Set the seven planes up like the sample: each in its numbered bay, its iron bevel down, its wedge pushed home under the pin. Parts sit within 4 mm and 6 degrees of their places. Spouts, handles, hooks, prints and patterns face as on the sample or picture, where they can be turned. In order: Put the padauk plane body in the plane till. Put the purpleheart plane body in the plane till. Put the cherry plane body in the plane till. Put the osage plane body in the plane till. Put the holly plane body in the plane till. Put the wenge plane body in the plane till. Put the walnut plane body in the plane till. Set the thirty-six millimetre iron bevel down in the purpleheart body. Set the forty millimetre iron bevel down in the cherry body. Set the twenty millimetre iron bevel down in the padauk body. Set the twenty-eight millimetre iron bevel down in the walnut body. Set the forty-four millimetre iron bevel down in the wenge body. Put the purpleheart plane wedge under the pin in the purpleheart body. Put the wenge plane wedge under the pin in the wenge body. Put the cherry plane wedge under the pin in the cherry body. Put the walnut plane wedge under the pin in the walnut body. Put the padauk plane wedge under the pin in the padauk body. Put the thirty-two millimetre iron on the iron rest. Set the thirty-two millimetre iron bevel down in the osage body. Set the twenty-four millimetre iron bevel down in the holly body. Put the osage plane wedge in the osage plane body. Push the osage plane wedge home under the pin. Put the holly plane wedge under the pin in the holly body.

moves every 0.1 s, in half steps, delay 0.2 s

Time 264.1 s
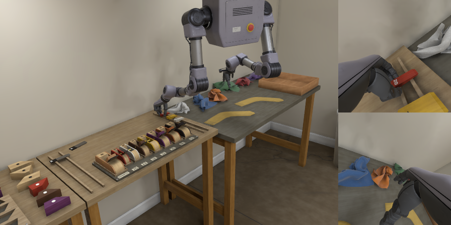C522 R595668775509599512492489599096t515488623i526605624m505606625r484606622l460602603e639619677 L475703736500600501568500427020t515471624i522437626m505437625r489460566l473462559e532626654

Lt500499500i500502500m500501500
Lt502480493i499511495m500509495r500500499l500500499
Lt505461481i498521490m500518490r500500497l500500497
Lt508450469i498528486m500524485
Lr500500497
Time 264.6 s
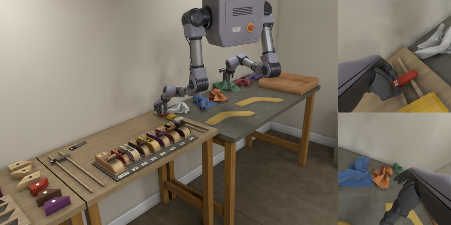C522 R595668775509599512492489599096t515488623i526605624m505606625r484606622l460602603e639619677 L475703736500600501568500427016t515470624i522440626m505440625r489460565l473462559e532626654

Li498528486m500525486r500500497l500500498
Li498529486l500500498
Lr500500497l500500498
L500496500l500499498
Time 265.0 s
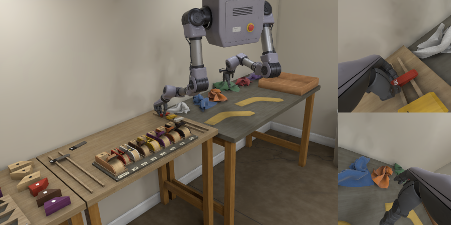C522 R595668775509599512492489599096t515488623i526605624m505606625r484606622l460602603e639619677 L475703736500600501568500427013t514468624i522440625m505440625r489460562l473462556e532626654

L499478499500498500500t508453471m500526485r500499497l500499498
L496460490499496501500
L489454461495488507500r500499498l500499498
L483456431495478513500
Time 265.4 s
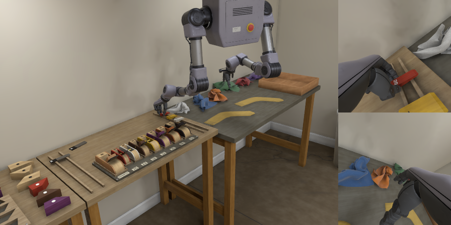C522 R595668775509599512492489599096t515488623i526605624m505606625r484606622l460602603e639619677 L475700735500600501569500427013t514467624i522439626m505439625r488459558l473461553e533626652

L477462410492474515500
L474470407491474514500r500498499l500499499
L472474404491472514500
L472478401489472515500
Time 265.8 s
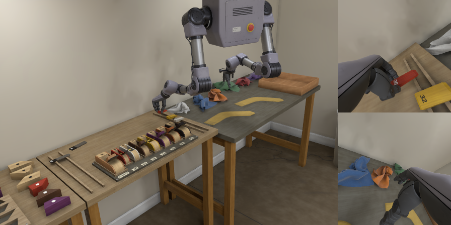C522 R595668775509599512492489599096t515488623i526605624m505606625r484606622l460602603e639619677 L470691720491600495579504439013t514467624i522440626m505439625r488458556l472460551e534622638

L472480401488474514500
L473482403488474514500
L472482401488472514500
L472484404487472512500
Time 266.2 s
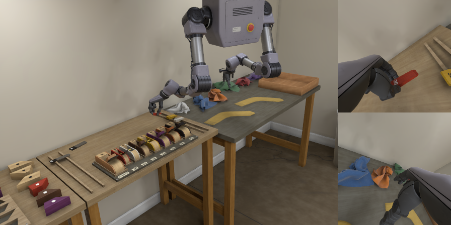C522 R595668775509599512492489599096t515488623i526605624m505606625r484606622l460602603e639619677 L463685698483597485589509456013t514467624i522440626m505439625r488457556l472460550e531616624

L472486404485474511500
L472488401485474511500
L472488401484472509500
L469488401484472509500t510453471i498530485
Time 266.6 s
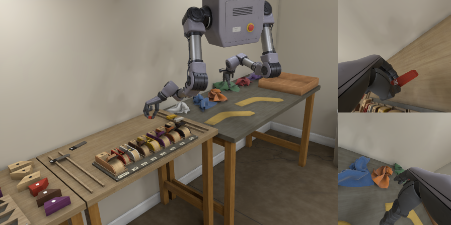C522 R595668775509599512492489599096t515488623i526605624m505606625r484606622l460602603e639619677 L458682678479594474595513472013t514467624i522440626m505439625r488457556l472460550e526610616

L469490401483474508500
L470492400484472506500
L470492402484472506500
L468492399483472505500
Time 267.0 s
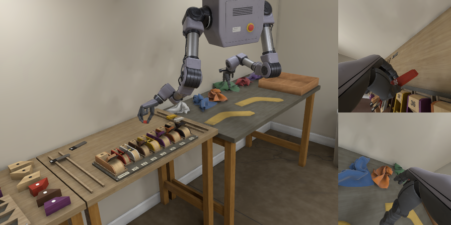C522 R595668775509599512492489599096t515488623i526605624m505606625r484606622l460602603e639619677 L451679655480589459598518490013t515468624i522439626m505440625r488457556l472460550e518603608

L468494399481472503500
L469496401481472503500
L470498402483474502500
L467498402483474502500
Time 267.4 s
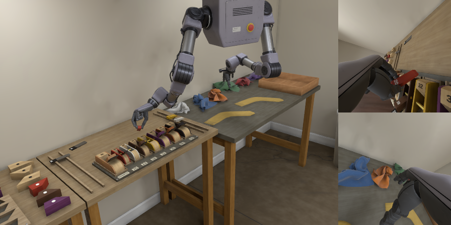C522 R595668775509599512492489599096t515488623i526605624m505606625r484606622l460602603e639619677 L443677630488582444597522511013t516468624i522440626m505440625r488457556l472460550e505594602

L467500402482472501500
L469504401483472499500
L469508404483474499500
L470510408483476499500
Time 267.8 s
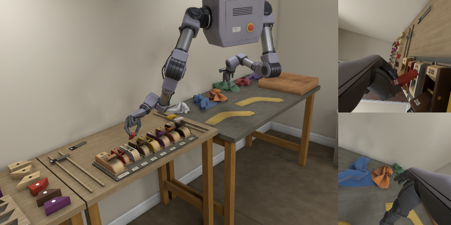C522 R595668775509599512492489599096t515488623i526605624m505606625r484606622l460602603e639619677 L437677610498575433593525526013t516468624i522440626m505440625r488457556l472460550e499590602

L478514431487482498500
L486516453493488498500
L494512478496494498500
hold
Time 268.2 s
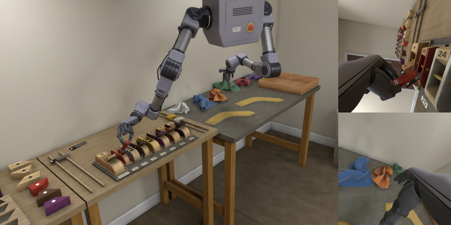C522 R595668775509599512492489599096t515488623i526605624m505606625r484606622l460602603e639619677 L432678591511566426588529539013t516468624i522440626m505440625r488457556l472460550e494592606

hold
L500500500500500500500
L500502500
L500510503500502503500
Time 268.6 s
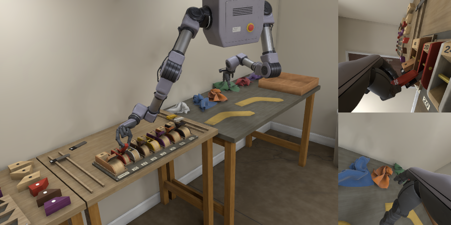C522 R595668775509599512492489599096t515488623i526605624m505606625r484606622l460602603e639619677 L431680588513565425587529541013t516468624i522440626m505440625r488457556l472460550e494594608

L500518506501504504500
L503514506t507453471m500525485
L503506506501498499500
L497506506509488492500
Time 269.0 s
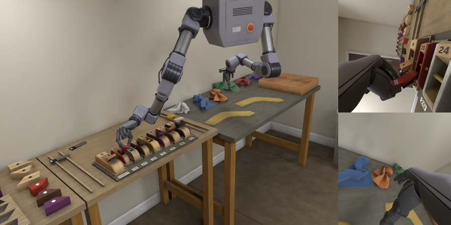C522 R595668775509599512492489599096t515488623i526605624m505606625r484606622l460602603e639619677 L431682589511566425587530539013t516468624i522440626m505440625r488457556l472460550e496596609

L489510502516480485500
L483512499518474481500
L483514499518474481500
L478520506518474481500
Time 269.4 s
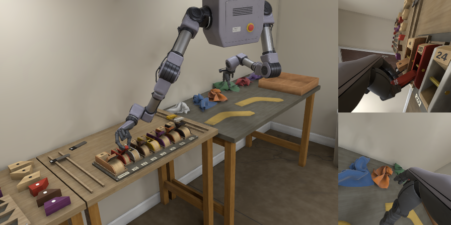C522 R595668775509599512492489599096t515488623i526605624m505606625r484606622l460602603e639619677 L430685589527570434583518553013t515468624i522440626m505440625r488457556l472460550e490595611

L477526507516476482500
L481524512510486491500
L488518511
L491516511
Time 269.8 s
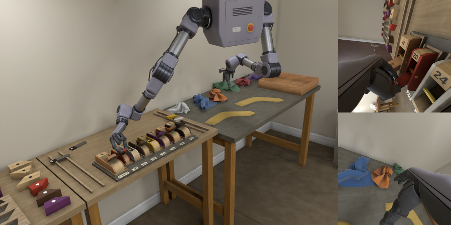C522 R595668775509599512492489599096t515488623i526605624m505606625r484606622l460602603e639619677 L426689591545573448574502567013t515468624i522440626m505440625r488457556l472460550e484597619

L491516514
L495516513
L498512510503502500500t511452470i498528486
hold
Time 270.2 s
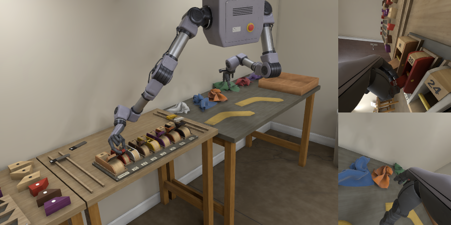C522 R595668775509599512492489599096t515488623i526605624m505606625r484606622l460602603e639619677 L424691592546572448574502568013t511468623i522441625m505440625r488457556l472460550e483602626

hold
L498506507
L500502503
L504498499
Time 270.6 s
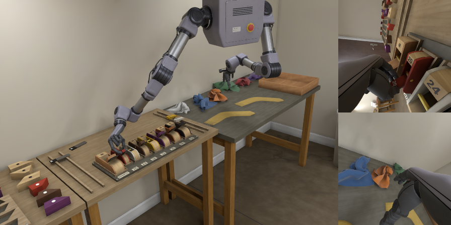C522 R595668775509599512492489599096t515488623i526605624m505606625r484606622l460602603e639619677 L424691592546572448574502568013t510468623i522441625m505440625r488457556l472460550e483602626

L504494496
L503494494
L502496496
hold
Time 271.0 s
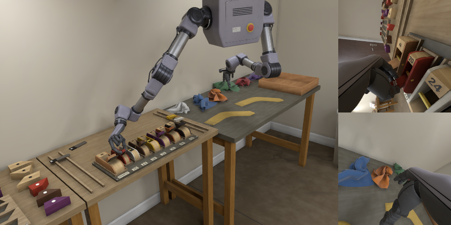C522 R595668775509599512492489599096t515488623i526605624m505606625r484606622l460602603e639619677 L425691592545573448574501567013t512468623i522440626m505440625r488457556l472460550e483600623

hold
L500500500t505473489i499515494m500513493
L499502501t500499500i500501500m500501500
Lt500501500i500499500m500499500
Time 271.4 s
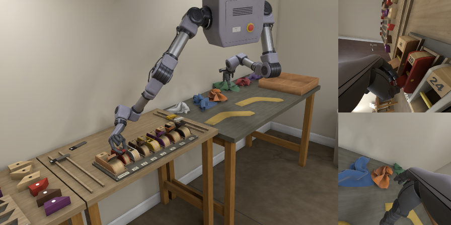C522 R595668775509599512492489599096t515488623i526605624m505606625r484606622l460602603e639619677 L425690592545573449574501567013t511468623i522440626m505440625r488457556l472460550e483600623

L499500501
L493486507t500499499i500499499
L485470514t500500499i500499500m500499500
L481454518t500503500i500495500m500495500
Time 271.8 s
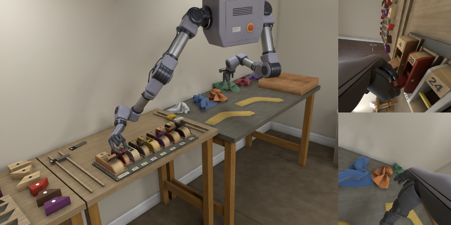C522 R595668775509599512492489599096t515488623i526605624m505606625r484606622l460602603e639619677 L425690592545573449574501567018t511471624i522438626m505438625r488457556l472460550e483600623

L484444515t502505500i501493500m500493500r500502504l500501504
L490432507t503504501m500495500r500503506l500501505
L496426501t503501501i500498500m500498500r500502507l500501504
L500440500r500501506l500501504
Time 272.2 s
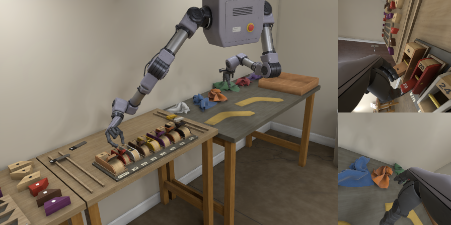C522 R595668775509599512492489599096t515488623i526605624m505606625r484606622l460602603e639619677 L421680595545573448574502567027t513474624i522433625m505433625r488458558l472460553e479592618

L501458501l500501504
L503480500r500500503l500501504
Ll500501502
Lr500500501
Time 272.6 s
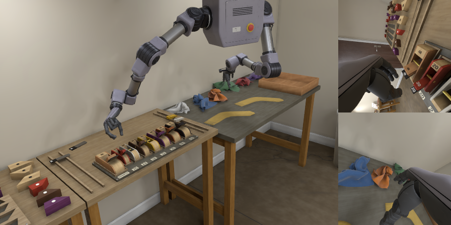C522 R595668775509599512492489599096t515488623i526605624m505606625r484606622l460602603e639619677 L421668595545573448575502567028t515475624i522432626m505432625r489460565l473462559e468570612

hold
L500500500
B498502499
B494506496
B489511494
